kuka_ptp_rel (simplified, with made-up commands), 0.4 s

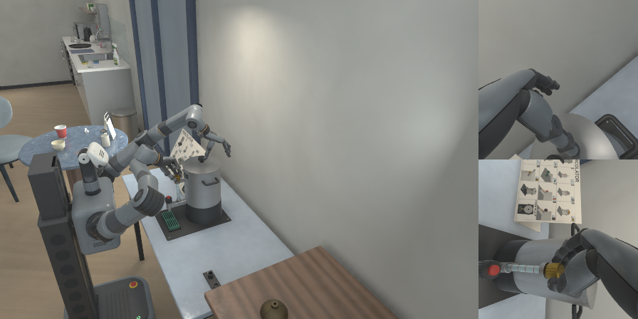R joints 126 65 -76 135 86 -73 37, 431 22 273, 47 -32 -82, 56 83 0, 24, tips 15 26 123, 25 67 125, 6 65 125, -13 42 57. L joints 121 32 -66 40 -98 93 -146, 631 -23 379, 0 0 -100, -100 0 0, 96, tips 17 13 122, 29 -106 123, 6 -107 125, -18 -107 121. Torso joints 385. Base. Camera 174 -1391 1115, 34 82 -46, 93 -38 2

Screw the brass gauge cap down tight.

R: PTP_REL {A1 0.17, A2 -0.60, A3 -0.19, A4 -0.20, A5 -0.53, A6 -0.59, A7 0.83}
R: GRIP(31.2)
R: SET_thumb({thumb_x 1.2, thumb_y -4.9, thumb_z 0.3})
R: SET_index({index_x 0.2, index_y 4.6, index_z 0.1})
R: SET_middle({middle_x 0.0, middle_y 3.9, middle_z 0.5})
L: PTP_REL {A1 -0.07, A2 0.18, A3 0.03, A4 0.22, A5 0.03, A6 -0.01, A7 0.05}
